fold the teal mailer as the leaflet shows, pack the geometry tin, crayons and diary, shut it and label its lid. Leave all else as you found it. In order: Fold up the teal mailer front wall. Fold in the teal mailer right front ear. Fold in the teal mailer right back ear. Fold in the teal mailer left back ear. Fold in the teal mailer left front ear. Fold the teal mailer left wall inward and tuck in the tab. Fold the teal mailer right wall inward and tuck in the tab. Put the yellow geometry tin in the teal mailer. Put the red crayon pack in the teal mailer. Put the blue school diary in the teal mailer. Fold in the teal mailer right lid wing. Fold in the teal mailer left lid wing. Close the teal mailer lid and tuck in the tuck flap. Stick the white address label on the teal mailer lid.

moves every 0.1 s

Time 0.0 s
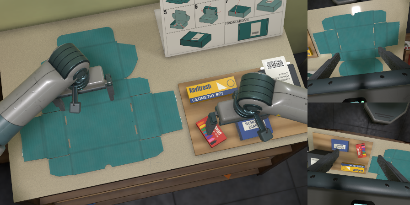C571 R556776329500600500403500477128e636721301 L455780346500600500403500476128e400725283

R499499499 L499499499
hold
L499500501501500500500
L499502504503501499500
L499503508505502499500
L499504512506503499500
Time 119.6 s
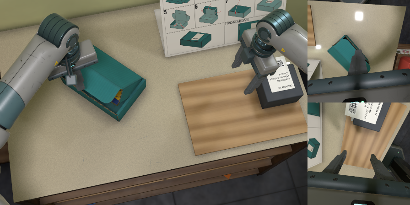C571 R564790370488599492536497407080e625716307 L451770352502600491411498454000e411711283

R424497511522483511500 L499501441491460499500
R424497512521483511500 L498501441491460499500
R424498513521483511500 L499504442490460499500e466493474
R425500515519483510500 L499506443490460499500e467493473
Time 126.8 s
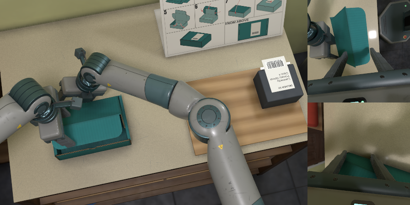C571 R433822357456589489586545522080e538750323 L443781327511599502524499403075e384701259

L497527512512500504500
L500528499510500503500e495505498
L502526494508500502500
L503523495507500502500
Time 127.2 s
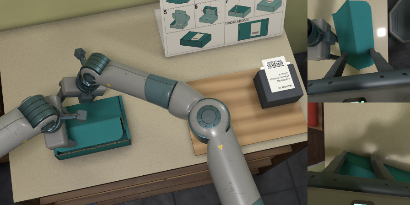C571 R433821357456589489586545522080e538750323 L443790328507599513524511403075e382703258

L502522499507500502500
L501521502508500502500
L500518505508500501500
L499516507507500501500
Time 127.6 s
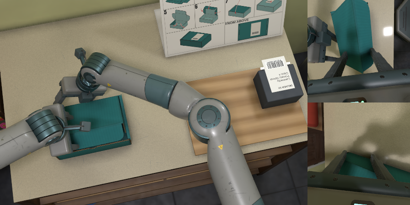C571 R433821357456589489586545521080e538750323 L443798329506597522523520405075e381705258

L499513509506500501500
L499511508505500502500
L499510507505501502500
L500510505504501501500
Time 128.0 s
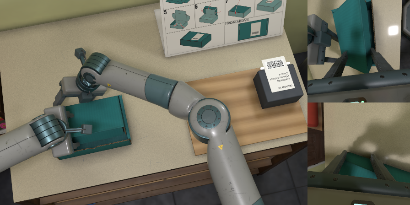C571 R433821357456589489586545521080e538750323 L442802331504596527523526406076e380707259

L500512501503500501500e501505504
L501512498e501504504
L501509497e501503503
L501504498
